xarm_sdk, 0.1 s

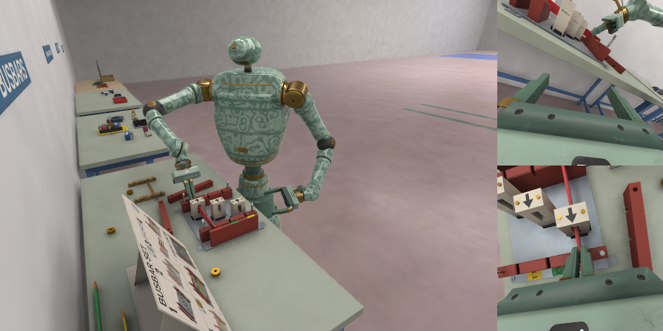R 532 -78 920, 32 41 -85, 78 -63 0, 5. L 327 206 826, 58 -81 -7, -76 -57 33, 110. Base. Camera 1362 511 1532, -84 -33 -43, -36 93 -2
right.set_servo_cartesian([531.9, -77.9, 920.1, -180.0, -31.3, 51.3])
right.set_gripper_position(36)
left.set_servo_cartesian([327.0, 205.9, 825.5, 102.2, -70.5, 24.1])
left.set_gripper_position(850)
base.move(0.0, 0.0, 0.0)

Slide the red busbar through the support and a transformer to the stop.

right.set_servo_cartesian([539.2, -69.1, 920.6, -180.0, -31.9, 51.3])
right.set_gripper_position(0)
left.set_servo_cartesian([327.0, 205.8, 825.6, 102.0, -70.5, 24.2])
